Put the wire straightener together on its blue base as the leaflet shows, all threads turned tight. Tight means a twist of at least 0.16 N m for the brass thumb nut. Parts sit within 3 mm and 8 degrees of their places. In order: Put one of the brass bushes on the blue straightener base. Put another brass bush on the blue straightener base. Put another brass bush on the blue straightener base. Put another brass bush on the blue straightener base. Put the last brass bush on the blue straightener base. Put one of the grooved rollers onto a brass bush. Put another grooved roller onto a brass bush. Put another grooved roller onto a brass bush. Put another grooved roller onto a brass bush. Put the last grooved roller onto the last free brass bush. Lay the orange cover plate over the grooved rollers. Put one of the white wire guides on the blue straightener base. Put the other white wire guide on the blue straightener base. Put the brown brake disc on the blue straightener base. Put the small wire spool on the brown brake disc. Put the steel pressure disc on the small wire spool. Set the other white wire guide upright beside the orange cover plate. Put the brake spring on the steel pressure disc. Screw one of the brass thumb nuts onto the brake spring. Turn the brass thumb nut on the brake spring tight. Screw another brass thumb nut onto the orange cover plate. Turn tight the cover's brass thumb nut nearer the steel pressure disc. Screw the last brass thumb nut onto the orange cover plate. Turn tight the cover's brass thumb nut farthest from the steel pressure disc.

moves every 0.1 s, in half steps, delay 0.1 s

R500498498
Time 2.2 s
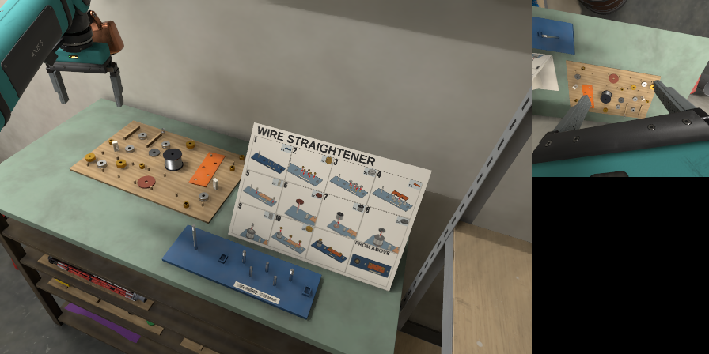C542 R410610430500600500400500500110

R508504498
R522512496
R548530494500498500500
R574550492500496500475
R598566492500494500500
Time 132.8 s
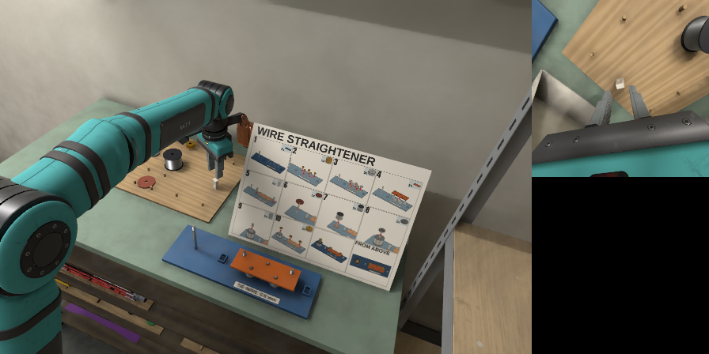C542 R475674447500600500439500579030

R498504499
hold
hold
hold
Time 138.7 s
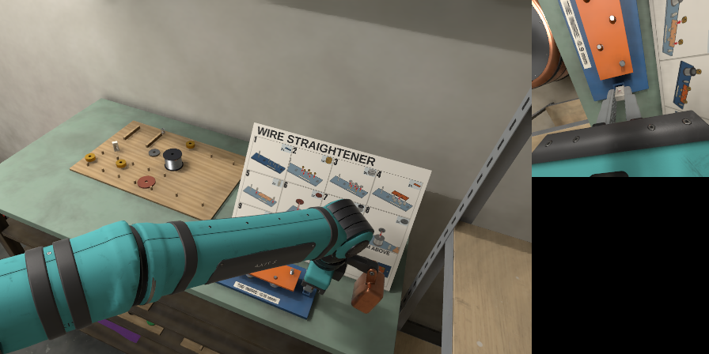C542 R536678363491599513538491592015

hold
R497500499
R497502499
R497506499
R499508498
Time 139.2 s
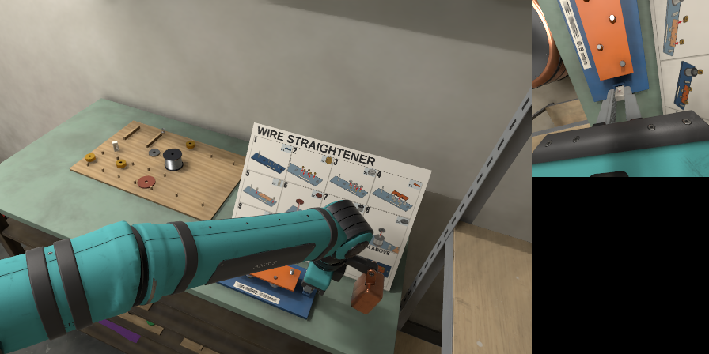C542 R536679363491599513538491592015

R499508498
R501504496
R502500493
R500500494494500494500
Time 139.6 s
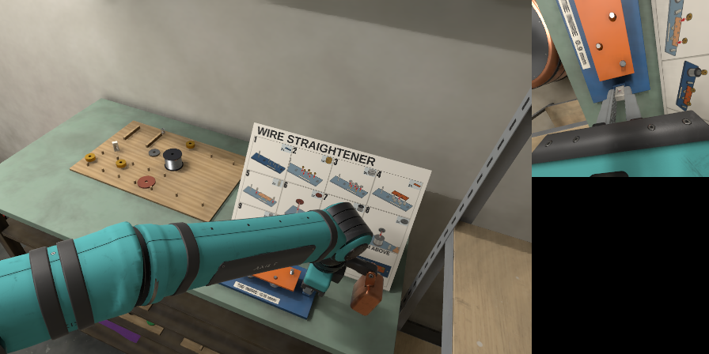C542 R536680363490599513538491592015

R499500496486500490500
R497502499479500484500
R498502501477500483500
R498504501482500487500
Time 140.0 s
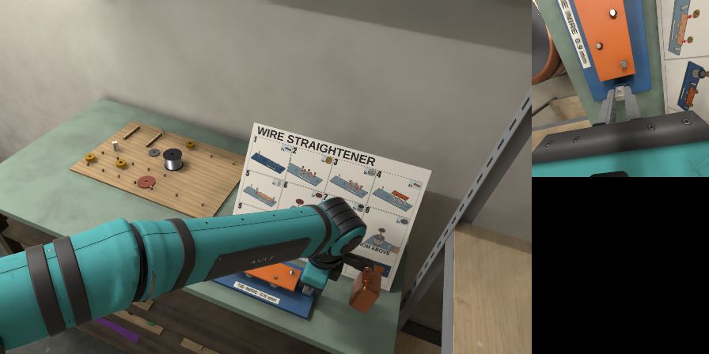C542 R536681363495600506537496593015

R498506501
R498506501
R498506501
R498502501499500498500
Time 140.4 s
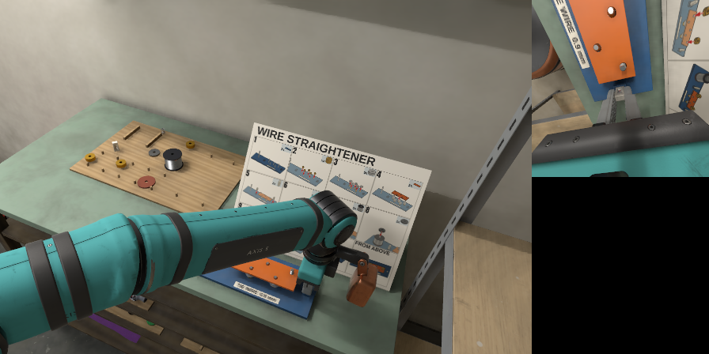C542 R536682363499600500537500593015

R497500499499500498510
R497500499499500498508
hold
hold
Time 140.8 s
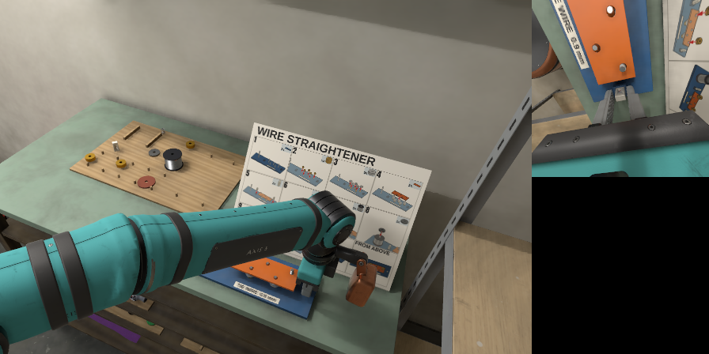C542 R536682363500600500537500593023

hold
R499496498
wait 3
R496470500
R487442505500496500500
R463416519500486500500
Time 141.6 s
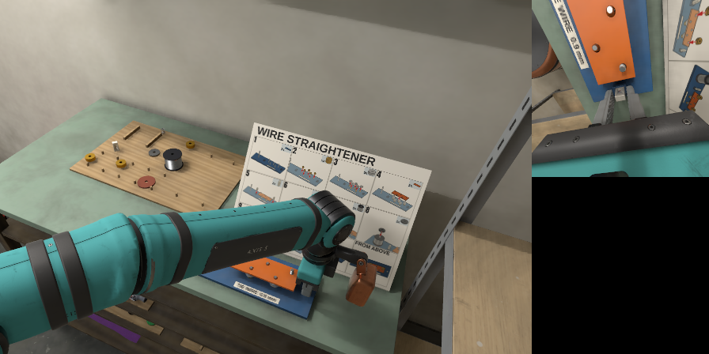C542 R536682363500600500537500593023

R434408535500476500500
R405422553500468500500
R385440565500462500503
R371462573501456502500
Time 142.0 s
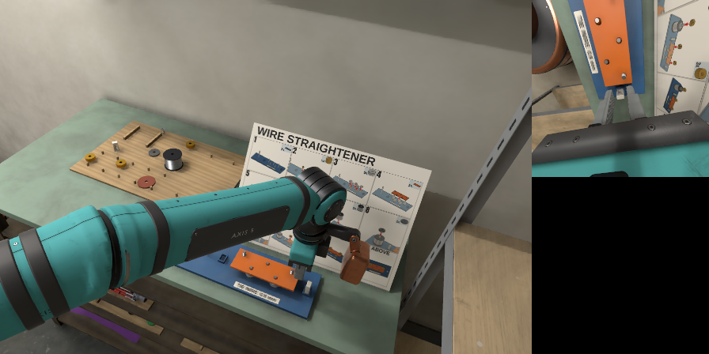C542 R528670368500600499528500596023

R366478576500452502500
R364488578502450502500
R362492578502448502500
R364496577502448502500
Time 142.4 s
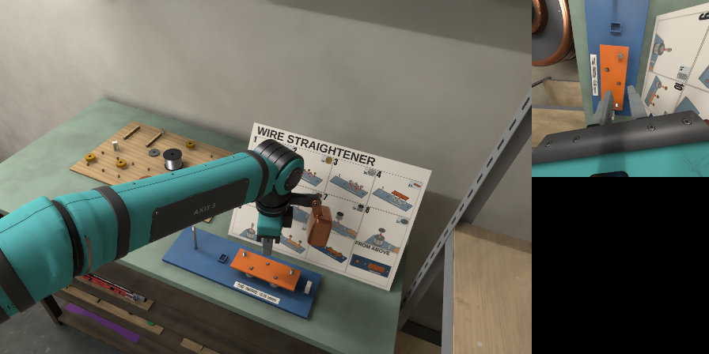C542 R509665379500600499505501600026

R366496577502446502503
R371496577502446500500
R372496575502444500500
R376496573502444500500
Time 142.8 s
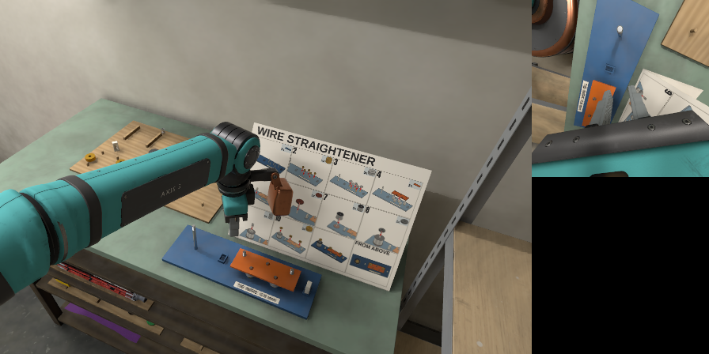C542 R489665391500600500477500597029

R379496573501444503500
R382496574501446503500
R384498575501446503500
R385498574500446500500
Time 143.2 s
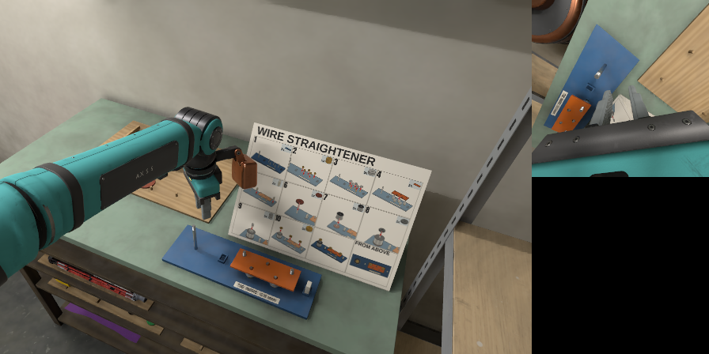C542 R471664403501600500450500586029

R386498575500446500500
R386496576502446501500
R387496576501444501500
R389498578501444501500
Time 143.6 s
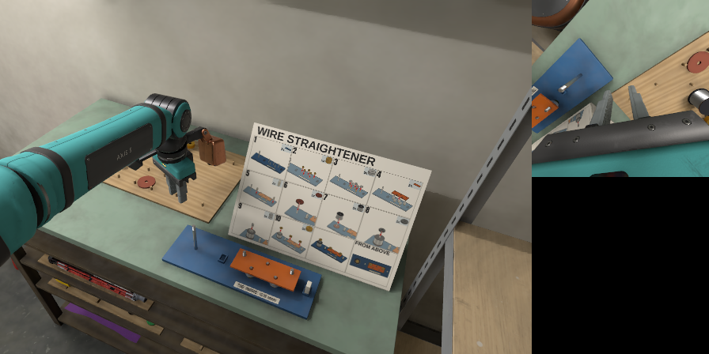C542 R454664414501600500427501569029

R390498580501444502500
R389498582500446503500
R391496586499446503500
R390498589501446502500
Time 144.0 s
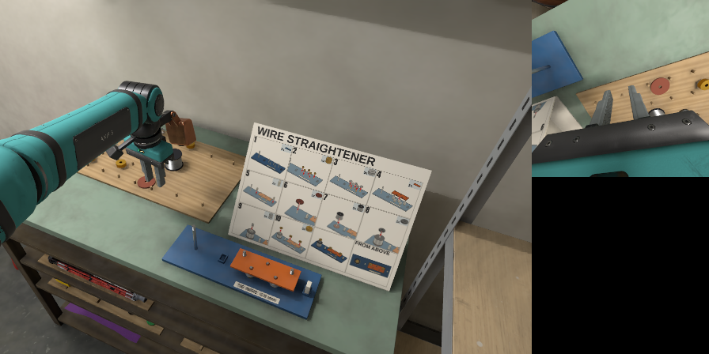C542 R437664426501600500411501545029

R390498595501446502500
R390498600501446502500
R393498608500444502500
R399498616500446502500
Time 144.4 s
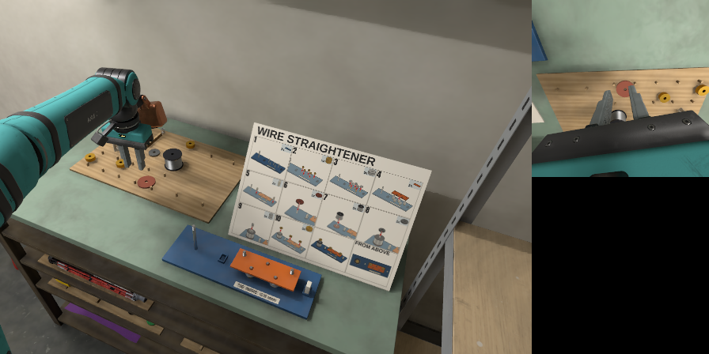C542 R421663440500600500402501518029

R406498622500446502500
R414502631502448500500
R418506635502450500500
R425518632502454500500
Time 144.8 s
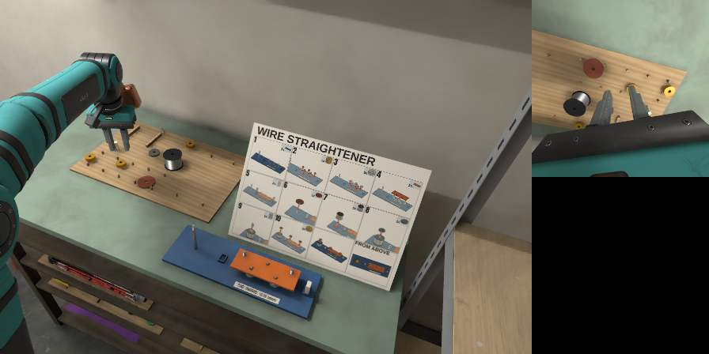C542 R406663459500600499401500489029

R431530626500460502500
R444546604500466502500
R457558579501472502500
R473556548502480501500
